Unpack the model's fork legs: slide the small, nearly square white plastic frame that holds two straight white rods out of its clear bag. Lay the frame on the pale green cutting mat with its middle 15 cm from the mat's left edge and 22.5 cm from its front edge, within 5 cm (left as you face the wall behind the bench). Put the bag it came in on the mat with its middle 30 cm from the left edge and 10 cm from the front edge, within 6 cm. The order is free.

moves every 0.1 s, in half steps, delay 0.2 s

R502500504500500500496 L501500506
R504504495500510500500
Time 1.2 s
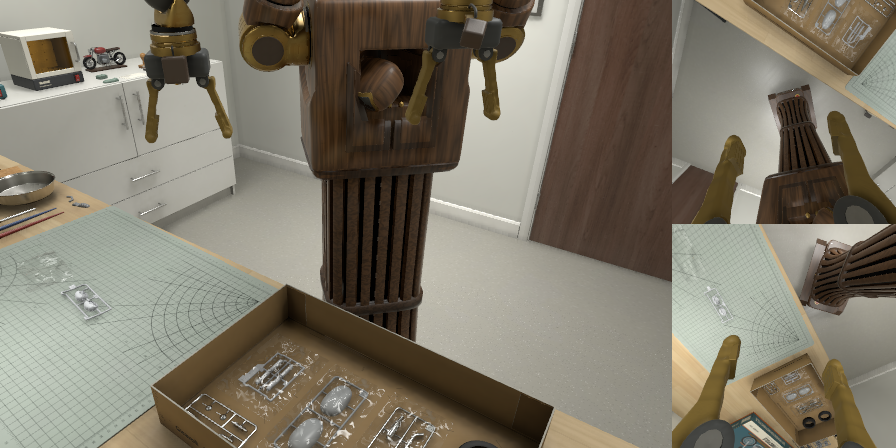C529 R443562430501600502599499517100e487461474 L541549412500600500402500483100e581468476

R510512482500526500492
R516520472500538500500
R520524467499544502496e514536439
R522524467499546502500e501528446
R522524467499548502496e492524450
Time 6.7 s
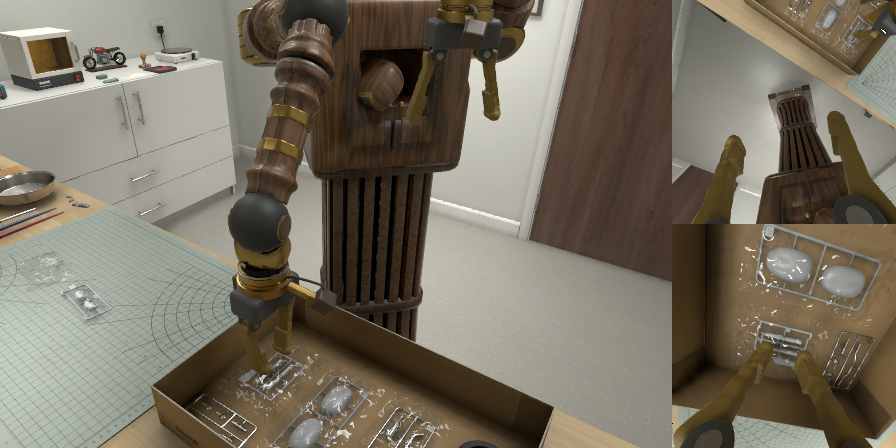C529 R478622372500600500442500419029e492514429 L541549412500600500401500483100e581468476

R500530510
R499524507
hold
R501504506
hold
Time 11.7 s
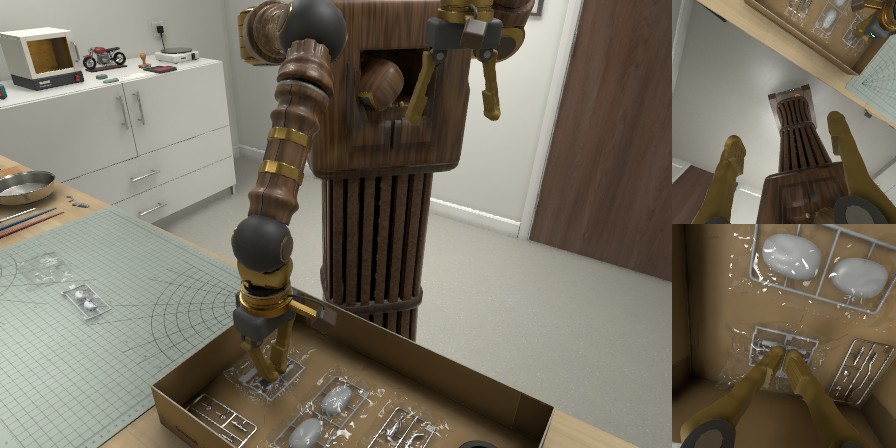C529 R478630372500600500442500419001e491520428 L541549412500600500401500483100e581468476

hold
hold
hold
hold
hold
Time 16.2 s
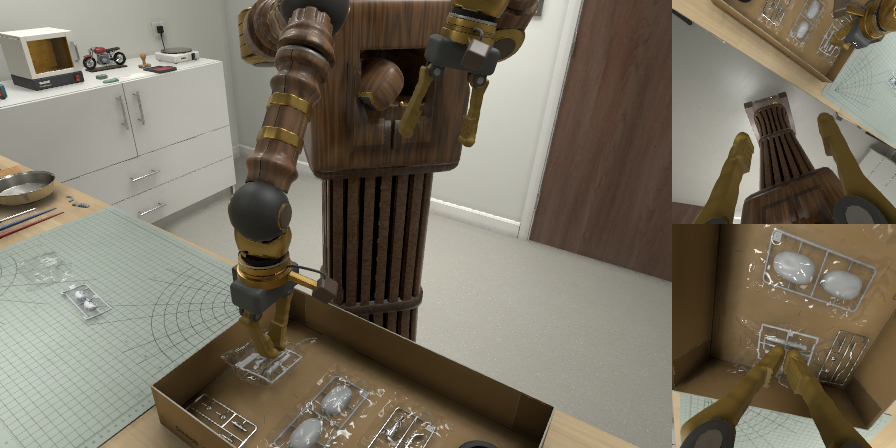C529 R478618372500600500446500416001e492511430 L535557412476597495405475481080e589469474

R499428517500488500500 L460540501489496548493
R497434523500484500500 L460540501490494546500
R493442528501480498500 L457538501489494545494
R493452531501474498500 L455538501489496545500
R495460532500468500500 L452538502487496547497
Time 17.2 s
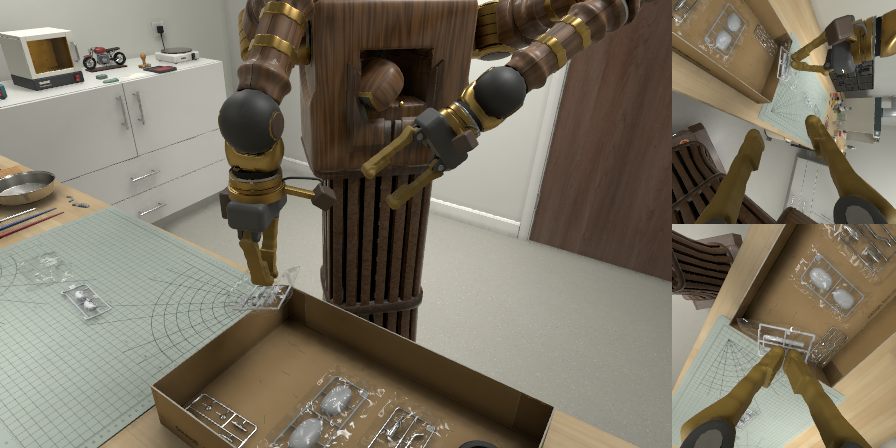C529 R476595381500600500478500403001e491489441 L515575410420557480445418486053e615501457

R491478542500464500500 L433540499487500547497
R490478544503464500500 L433538499487500547500
R491478545501464498500 L433538499487498547497
R491478545500462500500 L436538499487498547500
R491480542500464500500 L440538500487498544500
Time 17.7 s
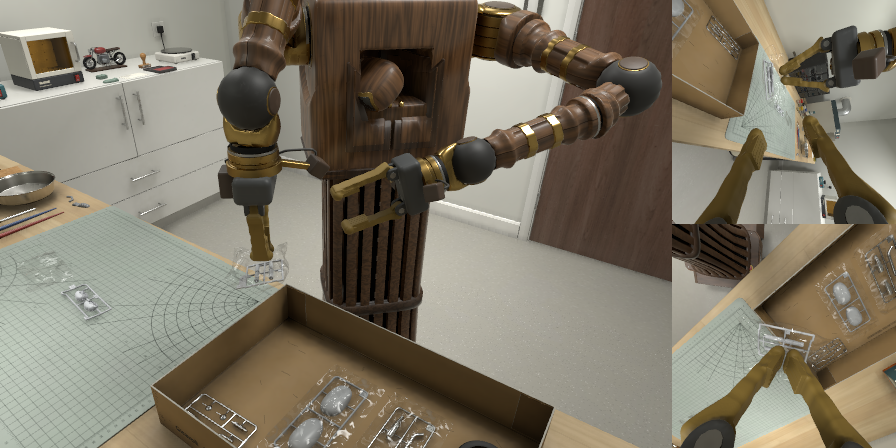C529 R474590390500600500506500400001e488481446 L500585409406525477476403494044e619544452

R494486529500476500500 L460528501492498532500
R496492517502488501500
L496502502
R500498503
hold
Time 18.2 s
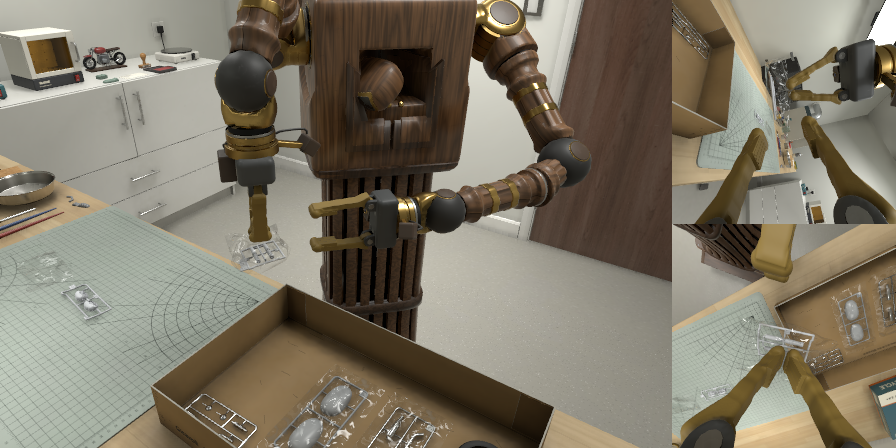C529 R473587396500600500525500403001e484475451 L491591409403500475500400500044e608584465

hold
hold
L498496506
L499494507
hold
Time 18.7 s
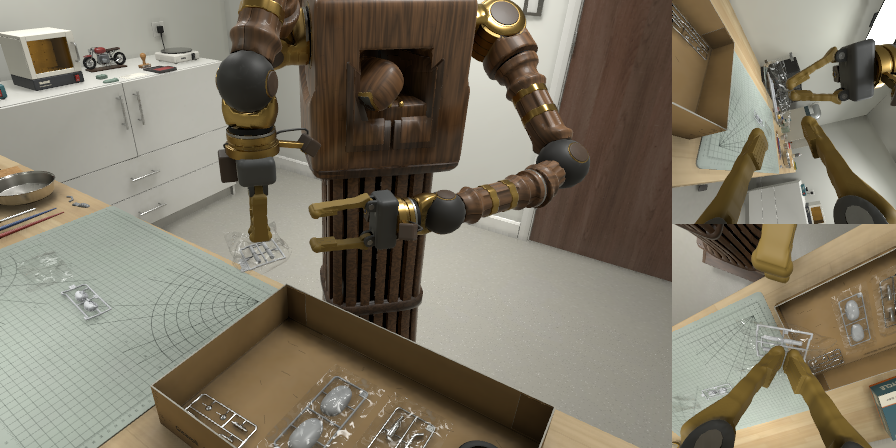C529 R473587396500600500525500403001e484475451 L491591409403500475500400500044e608584466

L499496504
hold
hold
hold
hold
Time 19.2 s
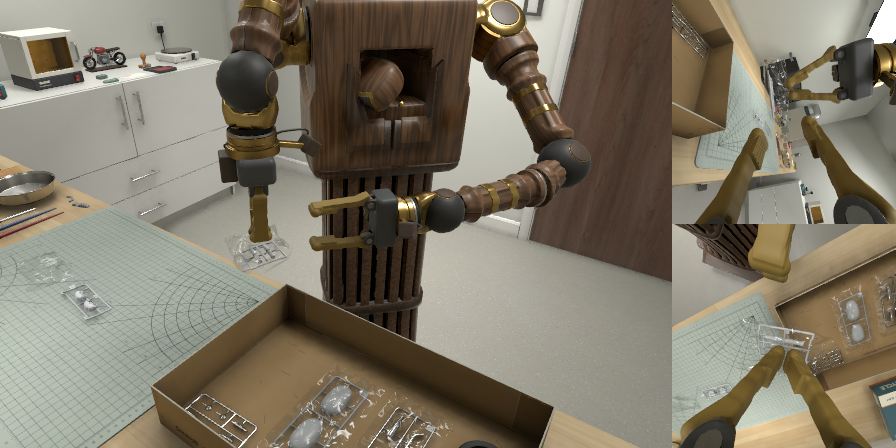C529 R473587396500600500525500403001e484475451 L491591409403500475500400500044e608584466

hold
L499498504
hold
hold
hold
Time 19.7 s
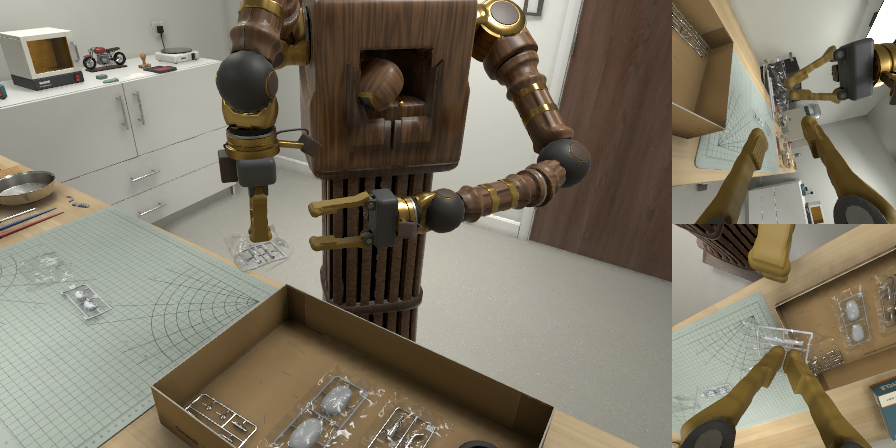C529 R473587396500600500525500403001e484475451 L491591409403500475500400500044e608584466

hold
hold
hold
hold
hold
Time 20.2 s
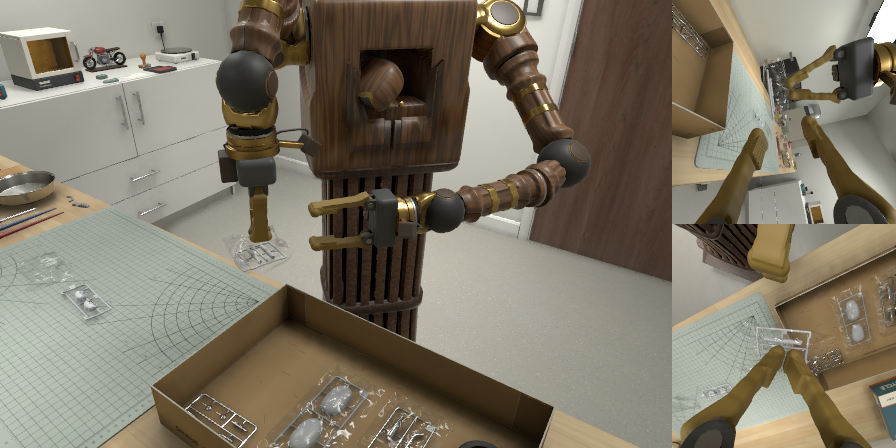C529 R473587396500600500525500403001e485475451 L491591409403500475500400500044e608584466

hold
hold
hold
hold
hold
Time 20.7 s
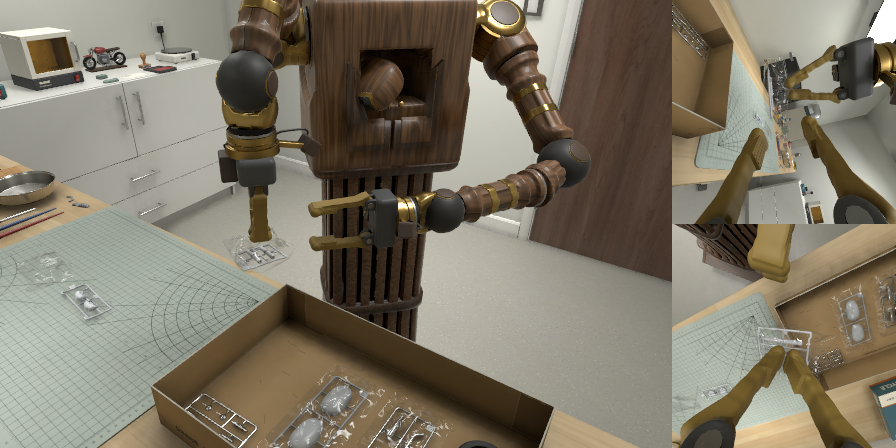C529 R473587396500600500525500403001e485475451 L491591409403500475500400500044e608584466

hold
hold
hold
hold
hold
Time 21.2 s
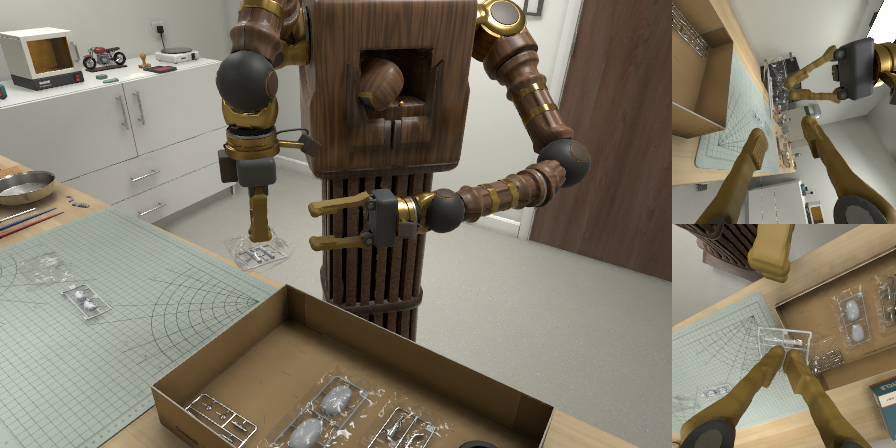C529 R473587396500600500525500403001e484475451 L491591409403500475500400500044e608584466

hold
hold
hold
hold
hold
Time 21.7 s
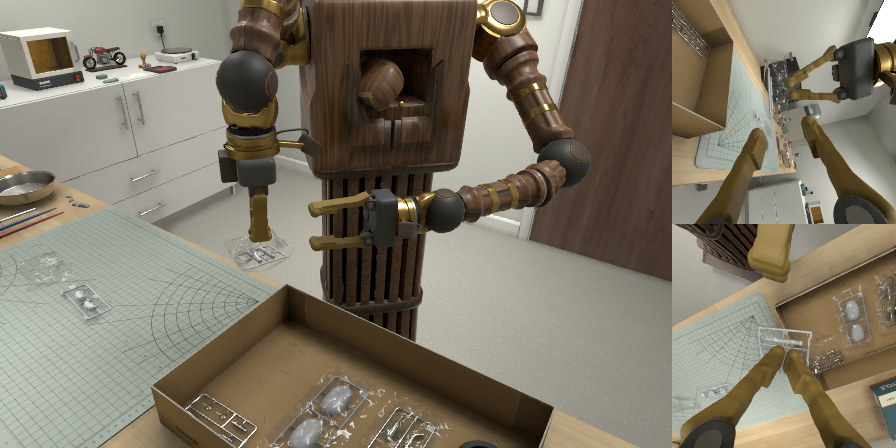C529 R473587396500600500525500403001e485475451 L491591409403500475500400500044e608584466

hold
hold
hold
hold
hold
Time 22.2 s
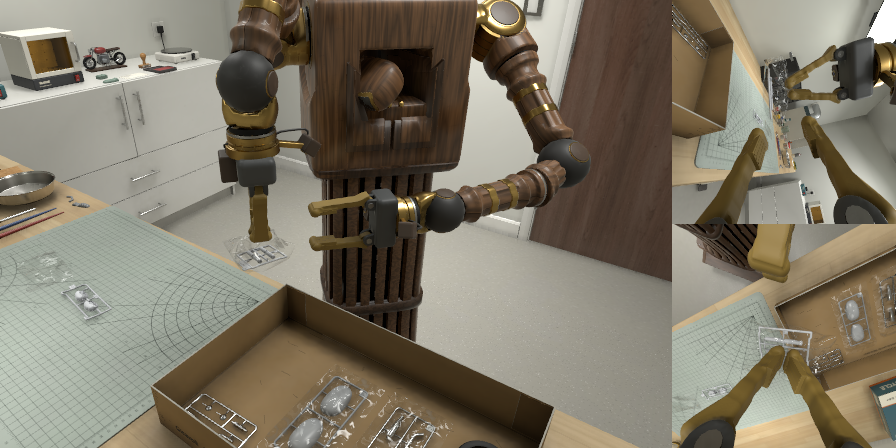C529 R473587396500600500525500403001e484475451 L491591409403500475500400500044e608584466

hold
hold
hold
hold
hold
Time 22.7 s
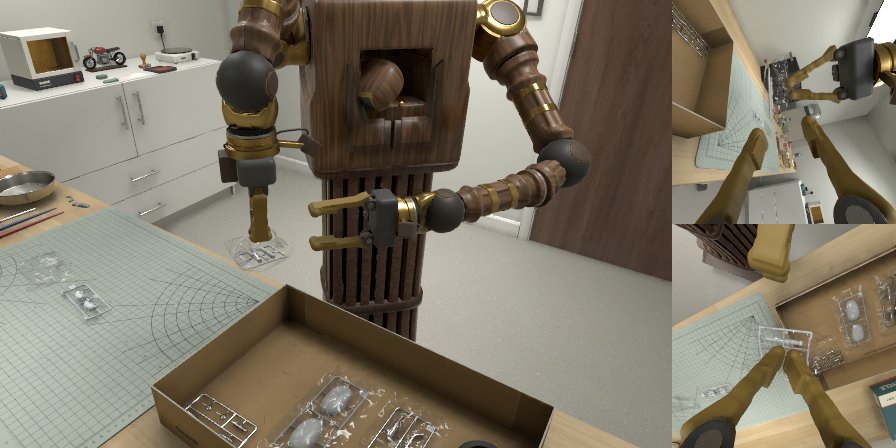C529 R473587396500600500525500403001e484475451 L491591409403500475500400500044e608584466

hold
hold
hold
hold
hold
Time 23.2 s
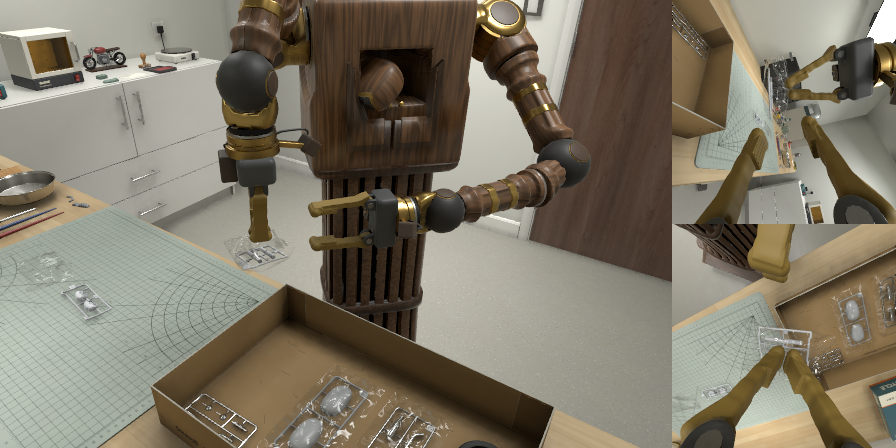C529 R473587396500600500525500403001e484475451 L491591409403500475500400500044e608584466

hold
hold
hold
hold
hold
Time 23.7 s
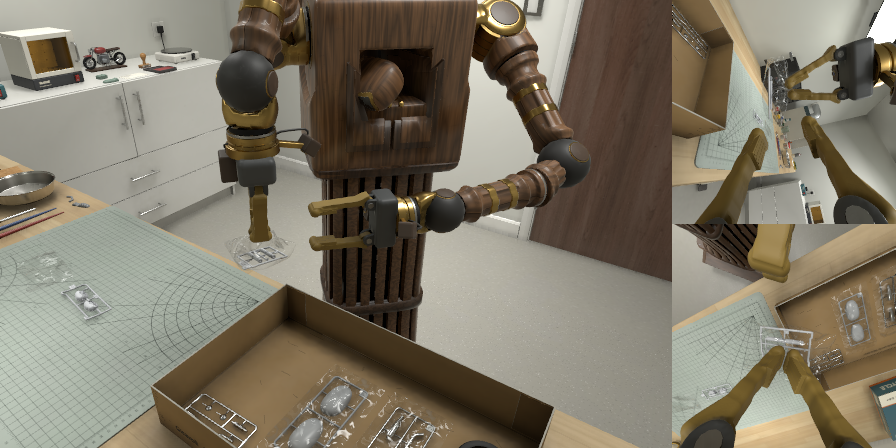C529 R473587396500600500525500403001e485475451 L491591409403500475500400500044e608584466

hold
hold
hold
hold
hold
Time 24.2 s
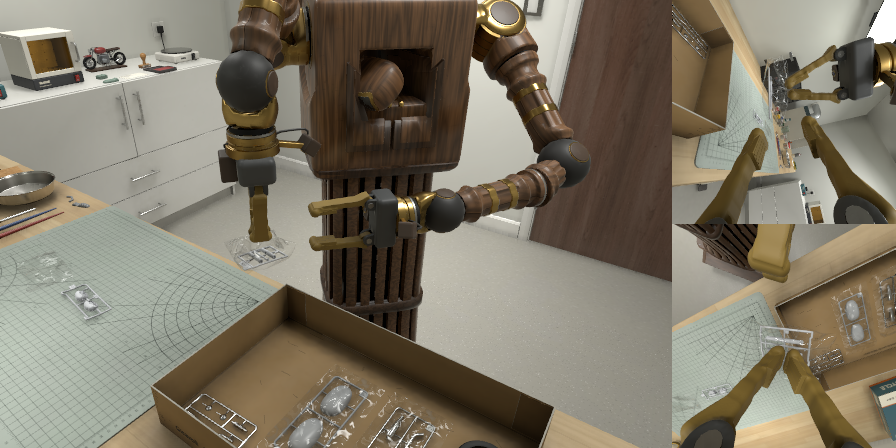C529 R473587396500600500525500403001e485475451 L491591409403500475500400500044e608584466

hold
hold
hold
hold
hold
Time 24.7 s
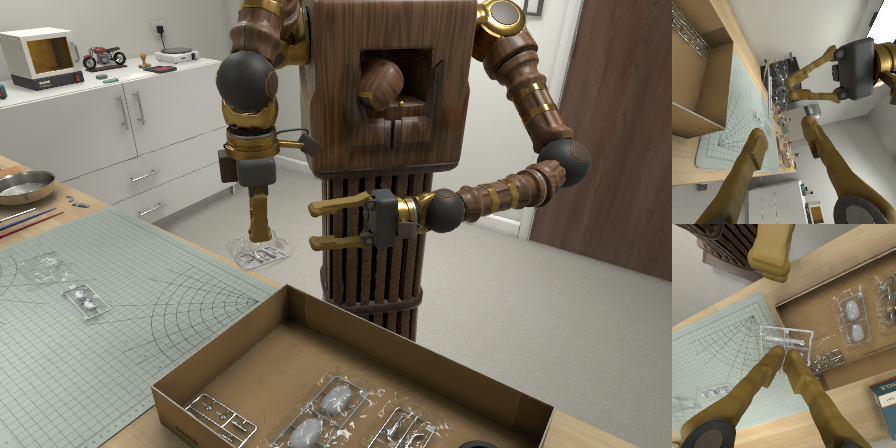C529 R473587396500600500525500403001e485475451 L491591409403500475500400500044e608584466

hold
hold
hold
hold
hold
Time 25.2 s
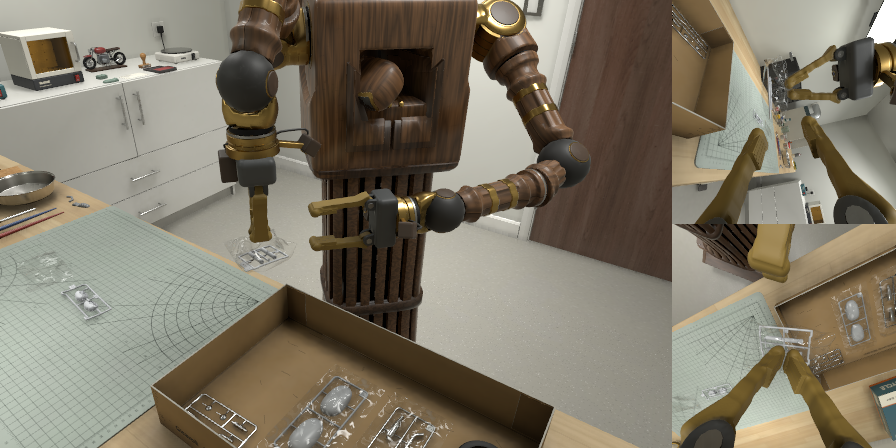C529 R473587396500600500525500403001e484475451 L491591409403500475500400500044e608584466

hold
hold
hold
hold
hold
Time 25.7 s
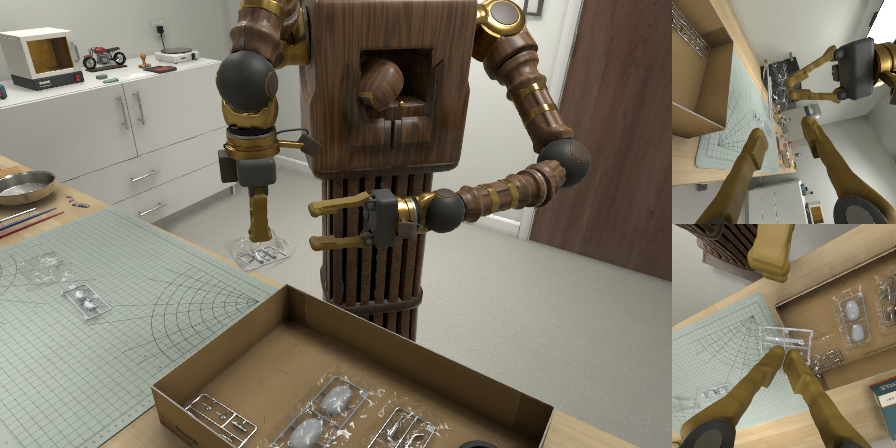C529 R473587396500600500525500403001e484475451 L491591409403500475500400500044e608584466

hold
hold
hold
hold
hold
R499498504498516499500 L500498500
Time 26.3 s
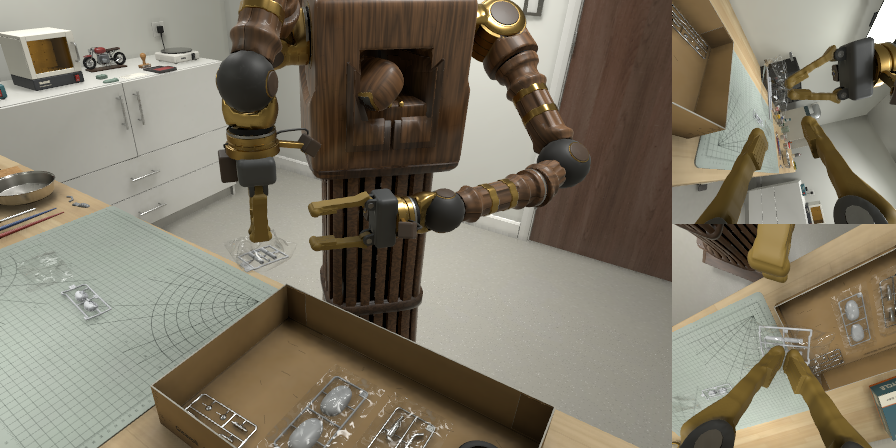C529 R473587396500600500525500403001e485475451 L491591409403500475500400500044e608584466

R497498503498530499500 L501500498
R497496503498542499500 L500500497
R496496502500544500500 L501500498
R497496503500546500500 L500500497
R497496503500546500500 L503500497
R497496503500546500500 L501500496
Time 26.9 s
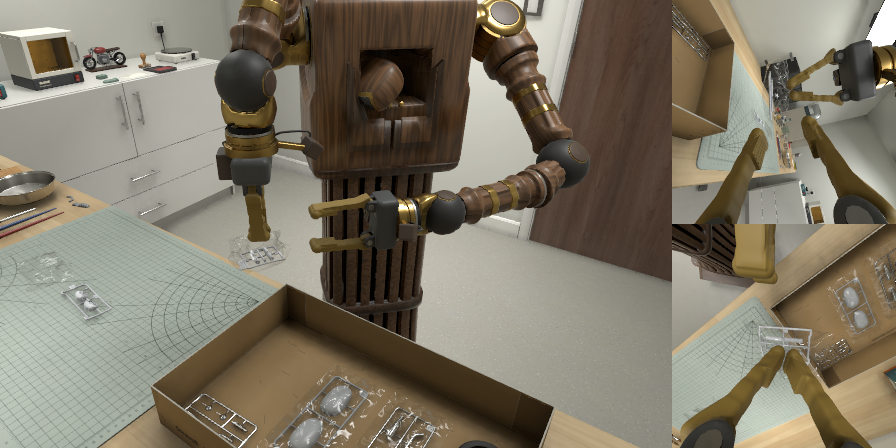C529 R473587396500600500505500400001e487476451 L491591408403500475500400500044e608584466

R497496503500544500500e510530475 L501500496
R497496503500544500500e500526474 L501500496
R497496503500546500500 L501500496
R496496502498546499500e500526474 L501500498
R497496503498546499500e500526474 L503500497
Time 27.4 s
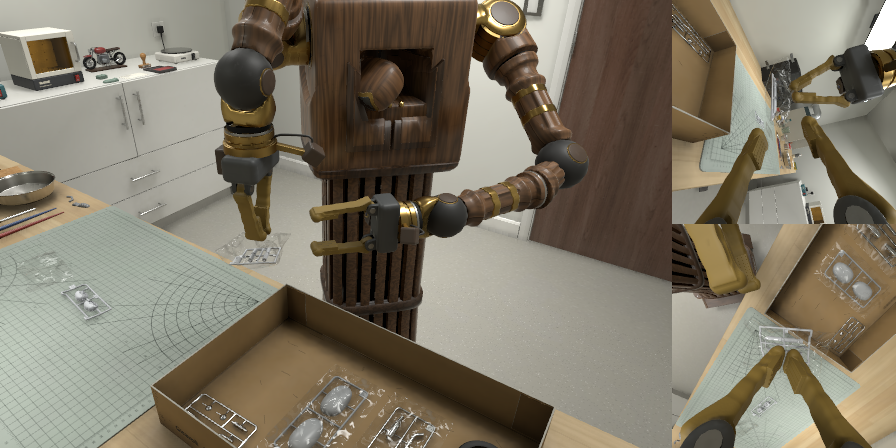C529 R472586396500600500471500404001e490477451 L492592407403500475500400500044e607584466

R497496503498544499500 L503502497
R496496505500544500500e503526474 L501500496
R497496503500546500500e500526474 L500500497
R497496503500546500500 L500500497
R496496502500546500500e502526473 L500500497
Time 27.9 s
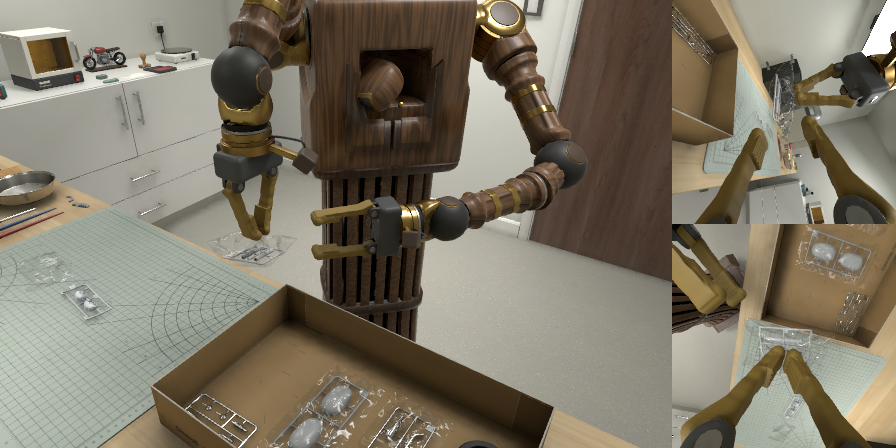C529 R472586396500600500440500420001e490477451 L492592405403500475500400500044e606585466

R497496503500544500500 L501500496
R497496503500544500500e502526473 L503500497
R497498503500544500500e500526474 L501502496
R497496503498546499500e495524475 L503500497
R497496503498546499500 L500500497
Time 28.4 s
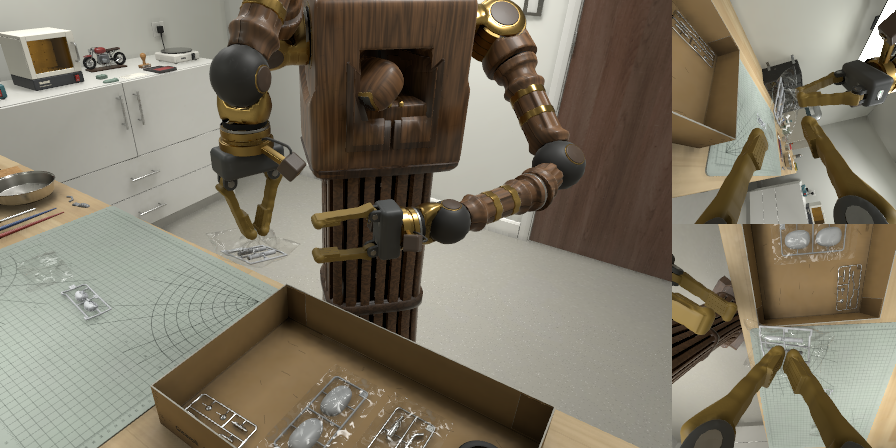C529 R471585395500600500416500445001e490477451 L493593404403500475500400500044e606585466

R497496503500546500500 L503500497
R497496503500544500500 L501500496
R497496503500544500500 L503500497
R497496503500542500500 L500500497e477506499
R497496503500530500500 L500500500
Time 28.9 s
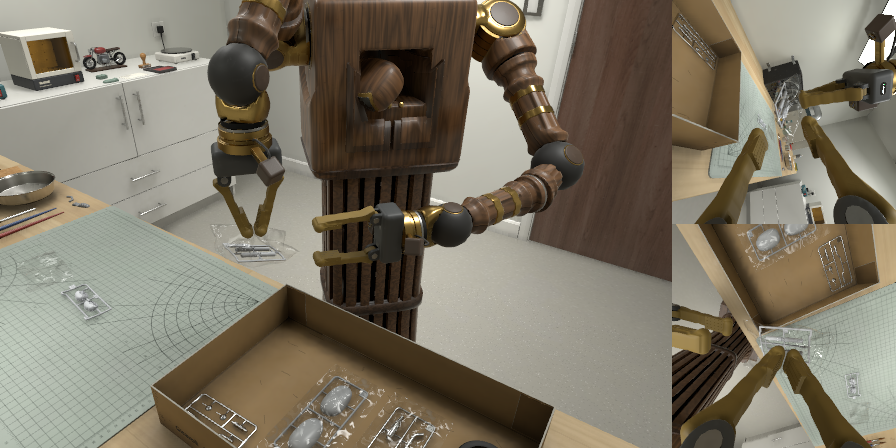C529 R471585395500600500403500477001e491477451 L493594402403500475500400500044e605585465

hold
hold
hold
hold
L477498497498498499500
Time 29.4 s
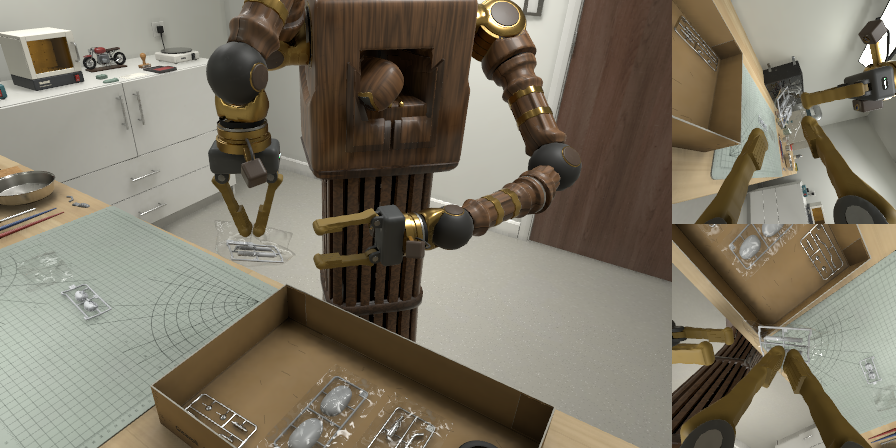C529 R471585395500600500400500497001e494478451 L493594401403500475500400500044e604586466

L454498490498496499500
L433498486
L431498487500494500500
L442496488
L457496493
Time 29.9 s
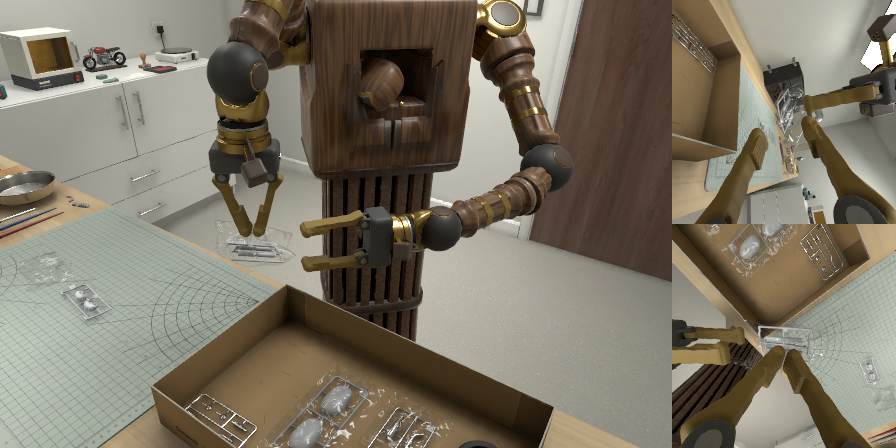C529 R471584395500600500400500496001e494478451 L487594399404500473500400500044e598586464

L465496495
R499500504 L470498496498500499486
R499504504 L478498498
R499508504 L487496500500500500477
R499512504
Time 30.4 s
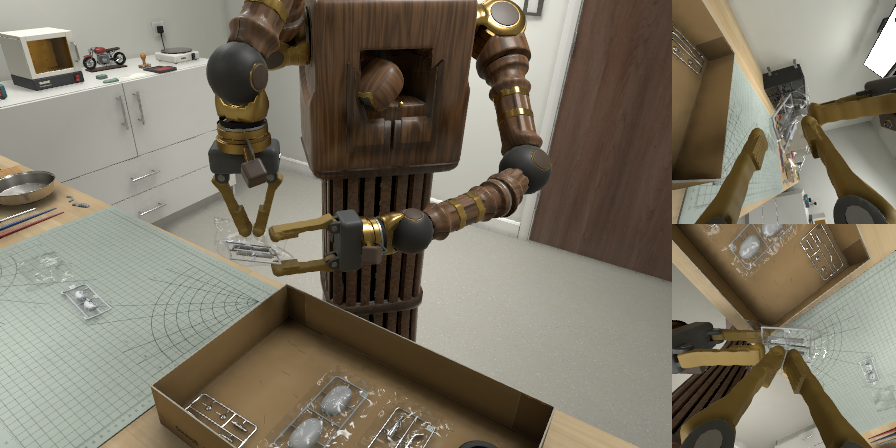C529 R471584395500600500400500496001e494478451 L477594397404500472500400500041e588586462

R499514504 L497496503500498500490
R499516504 L497498503500498497491
R499516504 L496498505498500499497
L497496503
R502504504
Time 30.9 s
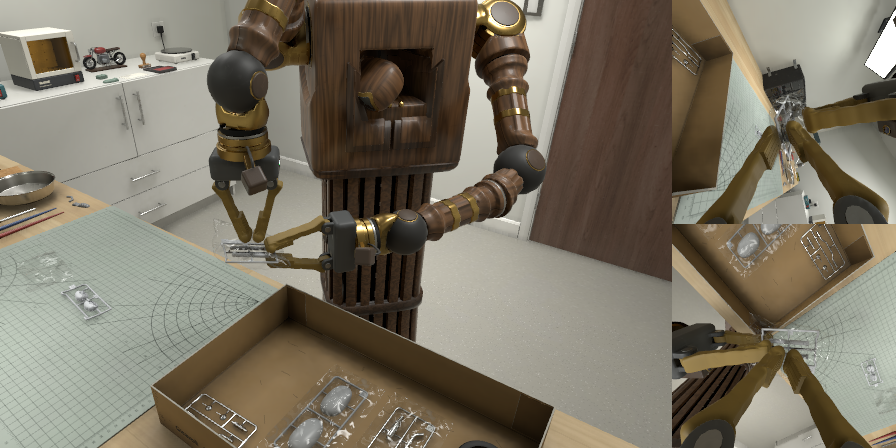C529 R471587395500600500400500496001e493479450 L475594396404500471500400500008e586585462

L498490506500500500500
hold
hold
hold
hold
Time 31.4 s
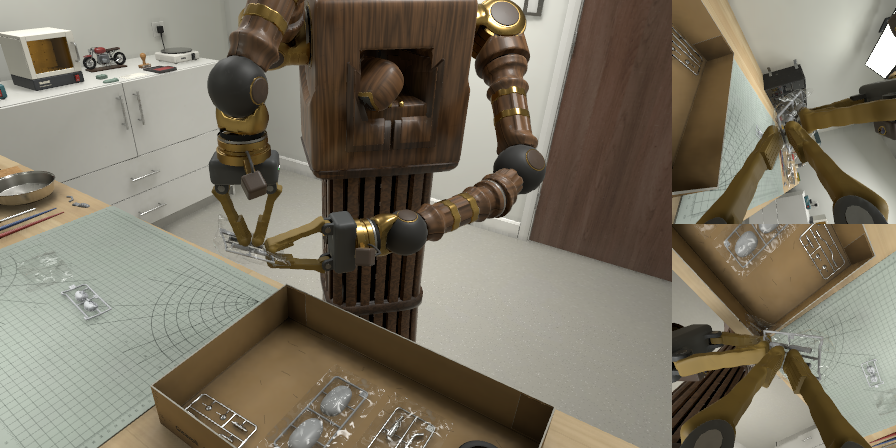C529 R470588395499600500400499497001e493480449 L475595396404500471500400500007e586585462

hold
hold
hold
hold
hold
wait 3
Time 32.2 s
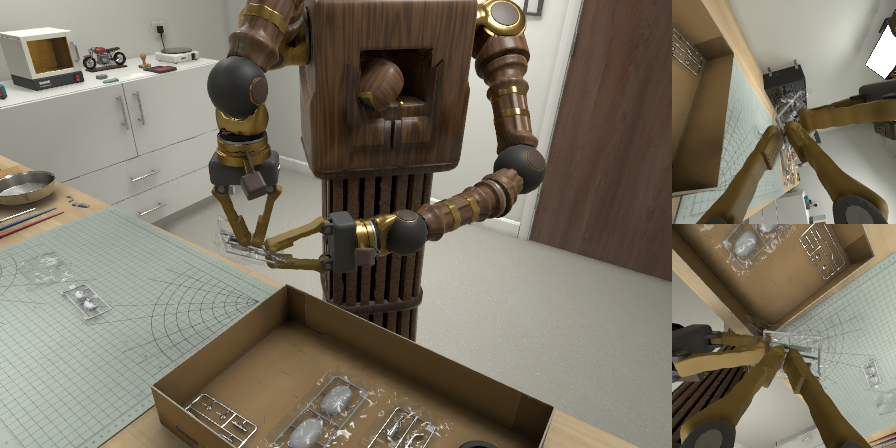C529 R470589395499600500400499497001e493480449 L475595396404500471500400500007e586585462

hold
hold
hold
hold
hold
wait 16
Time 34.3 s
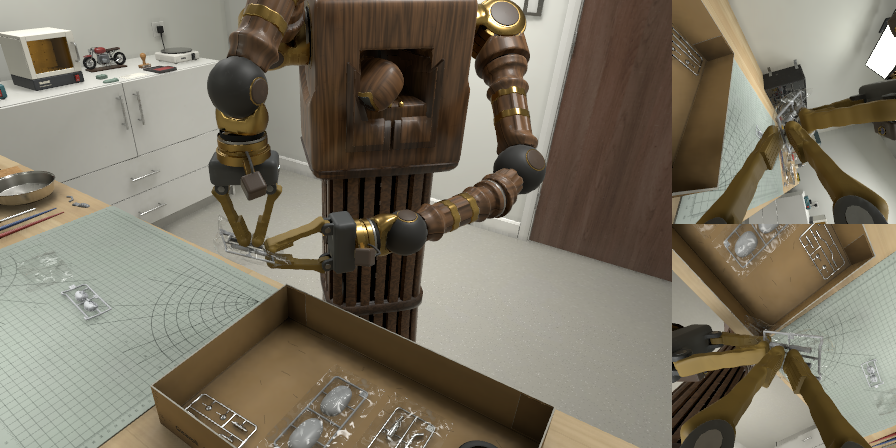C529 R470589395499600500400499497001e493480449 L475595396404500471500400500007e586585462

hold
hold
hold
hold
hold
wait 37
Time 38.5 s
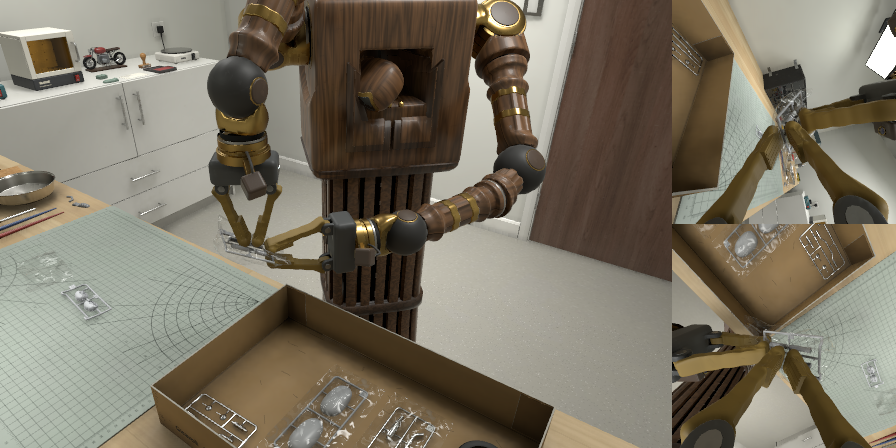C529 R470589395499600500400499497001e493480449 L475595396404500471500400500007e586585462

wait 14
L496498505500500500503
L496504505500500500513
L497508503
L500512503498500499511
L502512504
L502512504498500499509
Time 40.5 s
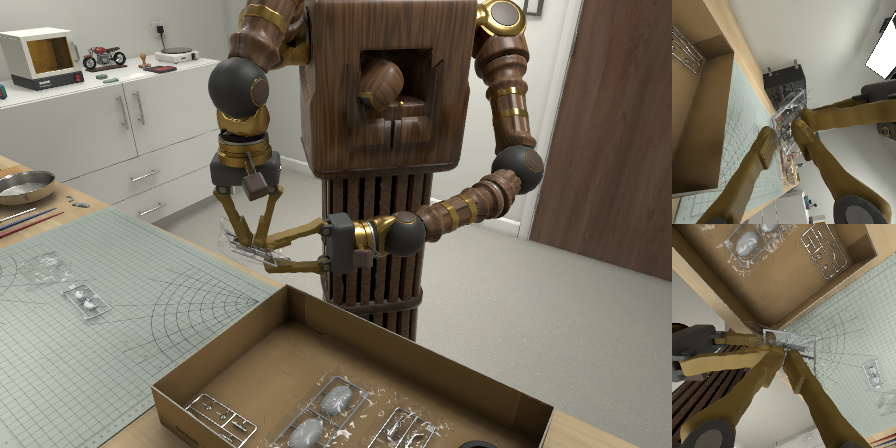C529 R471589395500600500400500496001e493480449 L474595396404500471500400500020e585586462

hold
L501502506
hold
hold
L500498503
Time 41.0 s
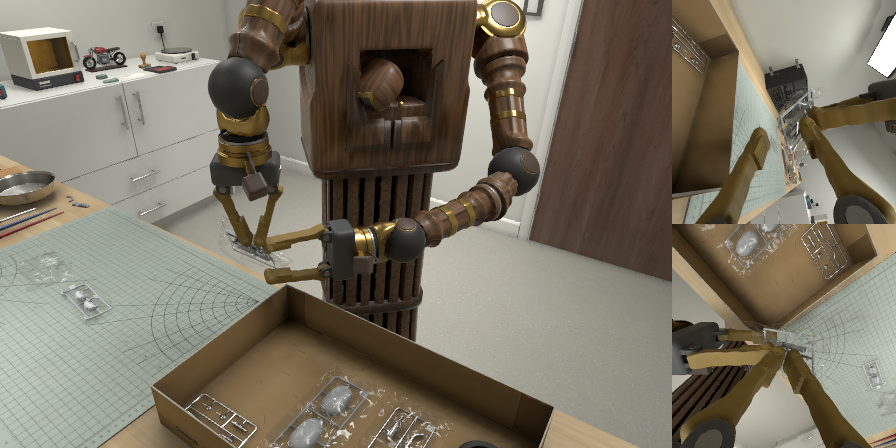C529 R471589395500600500400500496001e493480449 L474598396404500471500400500038e584587463

hold
hold
hold
hold
hold
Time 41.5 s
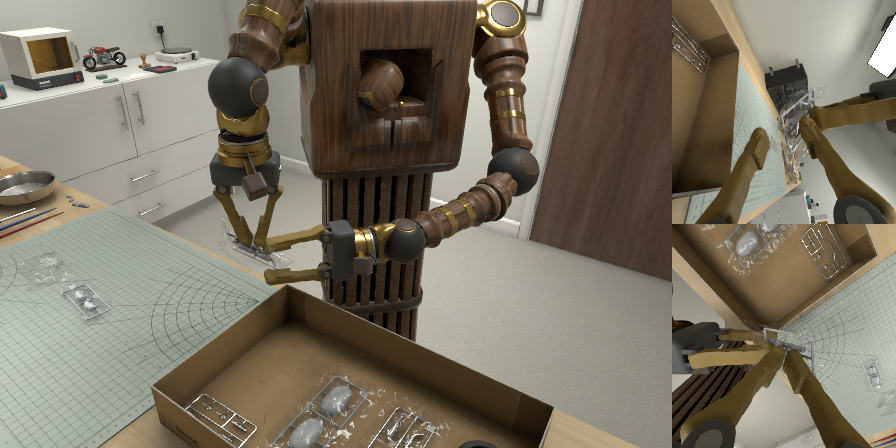C529 R471589395500600500400500496001e493480449 L474598396404500471500400500038e584587463

hold
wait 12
L502492504
L502490504500500500492
L502486504
L499486504500500500484
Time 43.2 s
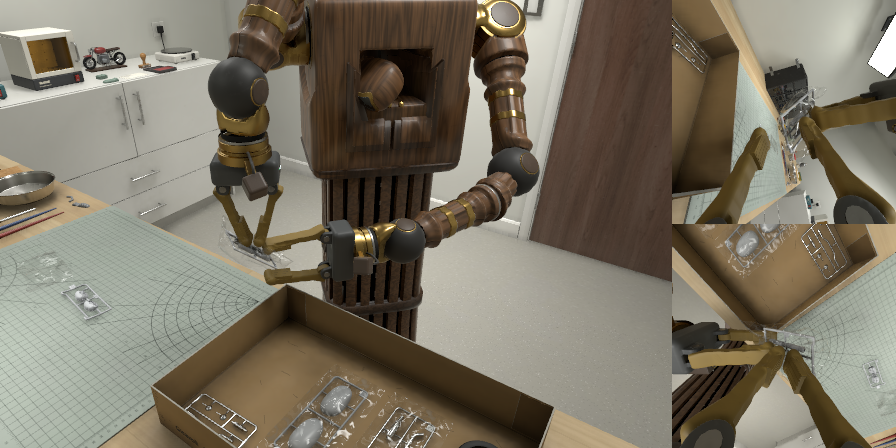C529 R471589395500600500400500496001e493480449 L474598396404500471500400500038e584587463

L499486504
L500486503500500500477
L502486504
L502488504498500499476
L500490503
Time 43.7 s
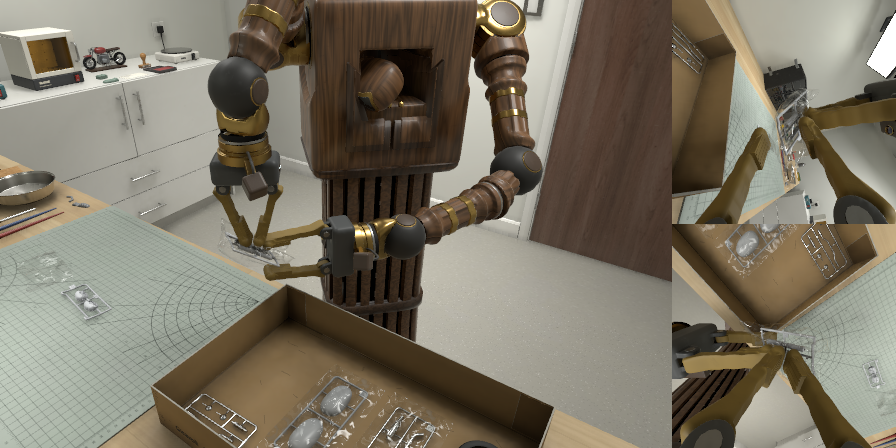C529 R471589395500600500400500496001e493480449 L474596396404500471500400500034e585586462

L500490503
hold
hold
hold
L499498504501500498497
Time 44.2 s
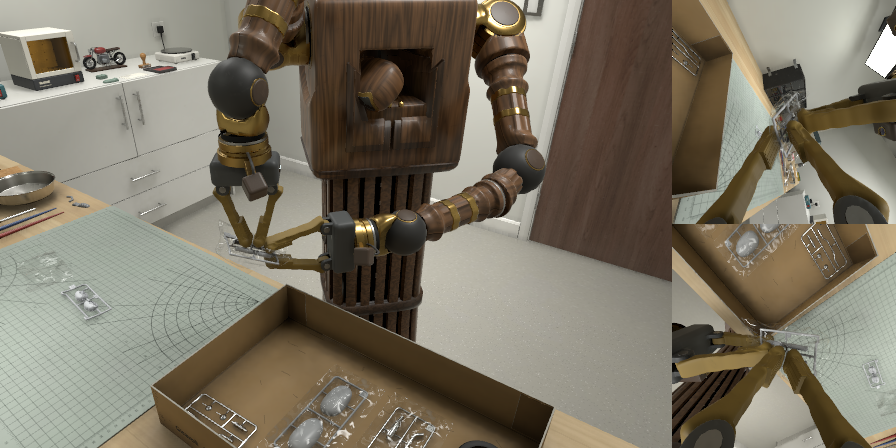C529 R471589395500600500400500496001e493480449 L475594396404500472500400501010e586585461

hold
hold
hold
L501466508497500503500
hold
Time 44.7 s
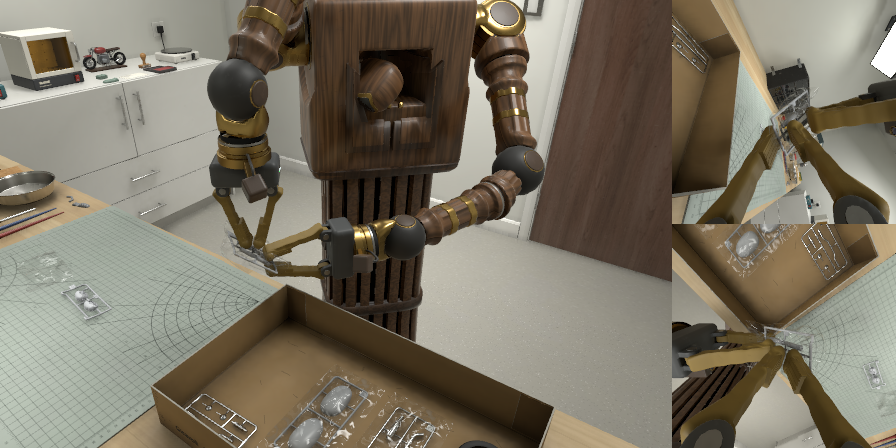C529 R471589394500600501400500496001e493480449 L474598396404502471498400499011e585586462

hold
L501472508
hold
hold
hold
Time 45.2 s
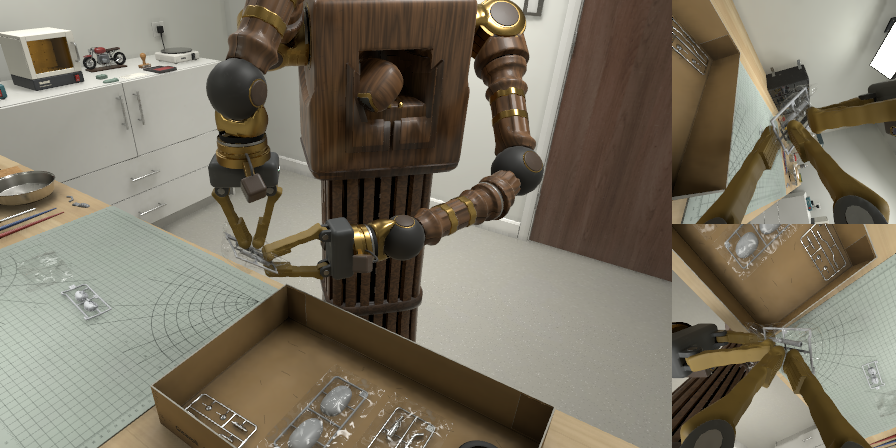C529 R470589394500600500400500496001e493480449 L474598395404502471499400499011e585586462

hold
hold
hold
hold
hold
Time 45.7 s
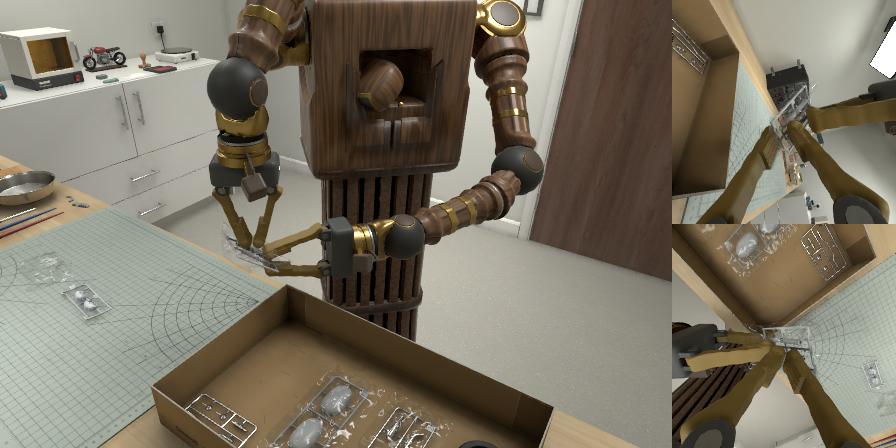C529 R471589394500600500400500496001e493480449 L474597396404501471499400500011e585586462

hold
hold
hold
hold
hold
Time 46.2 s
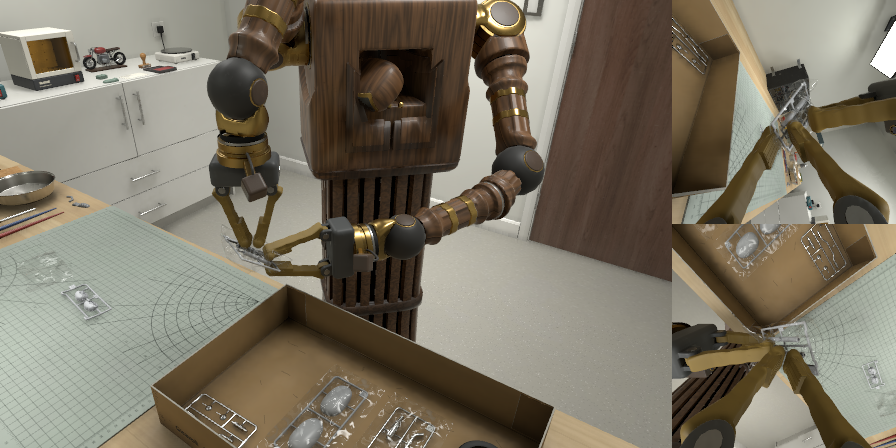C529 R471589394500600500400500496001e493480449 L474598396404502471499400500011e585586462

hold
hold
hold
hold
hold
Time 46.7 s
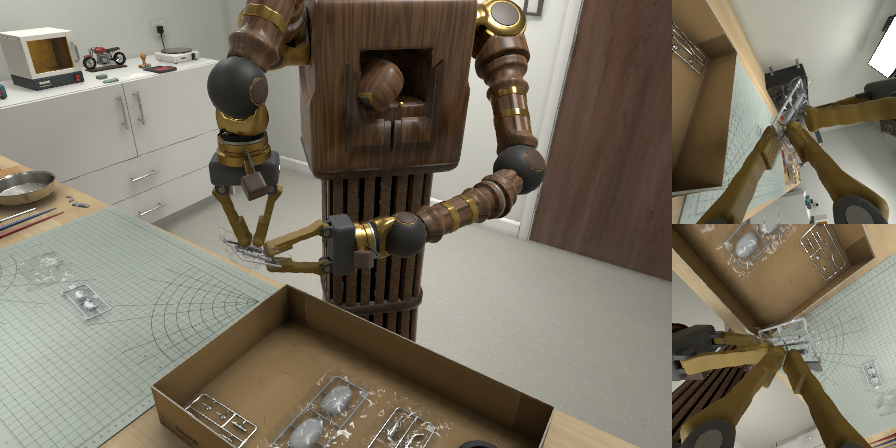C529 R470589394500600500400500496001e493480449 L475596396404501471499400500009e586585462

hold
hold
hold
hold
hold
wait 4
